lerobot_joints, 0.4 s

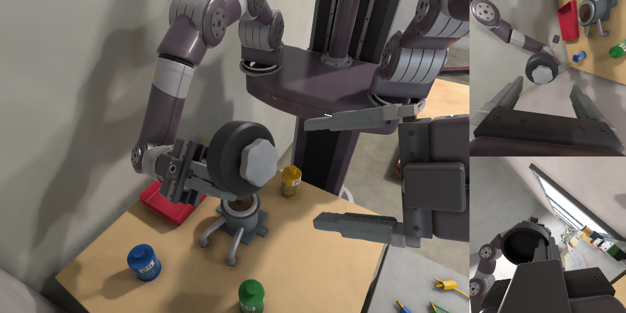R joints -4 44 33 62 -65 -97 82, 578 45 335, 18 91 37, 77 10 -63, 7. L joints 20 34 13 60 -118 -96 128, 549 157 398, 8 -91 -42, 47 40 -78, 94. Torso joints 610. Base. Camera 758 195 625, -57 -42 -71, -54 84 -5
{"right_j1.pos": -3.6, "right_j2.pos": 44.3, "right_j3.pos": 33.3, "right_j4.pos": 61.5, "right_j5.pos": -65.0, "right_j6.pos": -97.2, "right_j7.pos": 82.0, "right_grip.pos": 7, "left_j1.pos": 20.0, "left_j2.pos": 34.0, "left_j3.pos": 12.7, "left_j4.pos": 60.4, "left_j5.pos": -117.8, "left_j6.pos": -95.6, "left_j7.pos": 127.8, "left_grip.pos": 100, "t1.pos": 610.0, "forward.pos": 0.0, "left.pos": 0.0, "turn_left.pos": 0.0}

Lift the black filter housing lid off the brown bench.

{"right_j1.pos": -3.2, "right_j2.pos": 55.8, "right_j3.pos": 26.9, "right_j4.pos": 48.2, "right_j5.pos": -68.1, "right_j6.pos": -103.7, "right_j7.pos": 81.4, "right_grip.pos": 0, "left_j1.pos": 20.0, "left_j2.pos": 33.9, "left_j3.pos": 12.7, "left_j4.pos": 60.5, "left_j5.pos": -117.8, "left_j6.pos": -95.7, "left_j7.pos": 127.7, "left_grip.pos": 100, "t1.pos": 610.1, "forward.pos": -0.2, "left.pos": 0.0, "turn_left.pos": 0.0}
